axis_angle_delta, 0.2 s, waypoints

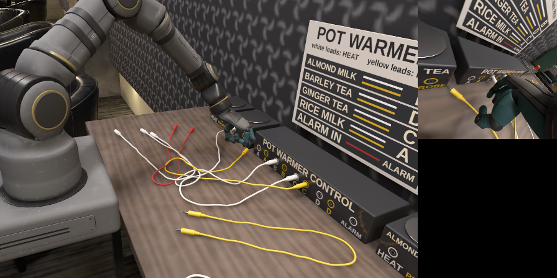R 553 108 869, 8 6 -99, 56 -83 0, 11, tips 15 23 90, 14 56 91, 5 36 62. Base. Camera 93 -596 1301, 41 80 -45, 90 -44 5

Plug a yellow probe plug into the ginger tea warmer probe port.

position: 0.1 0.1 -0.3; rotation: 0.15 -0.47 0.87 0.4; gripper: 1.2; thumb: 0.0 0.0 0.0; index: 0.0 0.0 0.0; middle: 0.0 0.0 -0.1
base: 0.0 0.0 0.0
